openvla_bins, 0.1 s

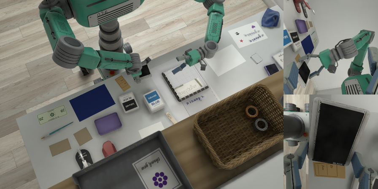R -33 -114 1470, 3 17 98, 33 93 -17, 81. L 167 -141 1334, -87 43 -23, 5 -39 -92, 116. Base. Camera 1368, 4 -40 -92

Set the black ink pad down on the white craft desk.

128 131 134 115 120 119 157 128 128 128 128 128 128 255 128 128 128
